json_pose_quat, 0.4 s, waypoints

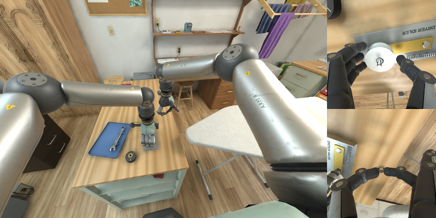R 652 -136 94, 0 0 -100, 41 -91 0, 7, tips 0 -13 128, 23 85 142, 0 12 130, -23 86 142. L 520 -15 41, -1 0 -100, 95 -30 -1, 64, tips 0 39 145, 23 -37 146, 0 -43 147, -23 -37 147. Base. Head -11 42. Camera 139 -17 605, 73 -15 -67, -20 -98 0
{"right": {"position": [0.652, -0.136, 0.094], "rotation": [0.002, 0.978, 0.208, -0.002], "gripper": 0.007, "thumb": [0.000, -0.013, 0.128], "index": [0.023, 0.085, 0.142], "middle": [0.000, 0.012, 0.130], "ring": [-0.023, 0.086, 0.142]}, "left": {"position": [0.520, -0.015, 0.041], "rotation": [0.003, -0.806, -0.592, 0.004], "gripper": 0.064, "thumb": [0.000, 0.039, 0.145], "index": [0.023, -0.037, 0.146], "middle": [0.000, -0.043, 0.147], "ring": [-0.023, -0.037, 0.147]}, "base": [0.000, 0.000, 0.000], "head": [-0.198, 0.725]}

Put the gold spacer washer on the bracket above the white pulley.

{"right": {"position": [0.652, -0.137, 0.094], "gripper": 0.000, "thumb": [0.000, -0.009, 0.126], "index": [0.023, 0.090, 0.138], "middle": [0.000, 0.008, 0.128], "ring": [-0.023, 0.091, 0.138]}, "left": {"position": [0.519, -0.014, 0.055], "gripper": 0.063, "thumb": [0.000, 0.041, 0.145], "index": [0.023, -0.039, 0.146], "middle": [0.000, -0.039, 0.147], "ring": [-0.023, -0.040, 0.147]}}
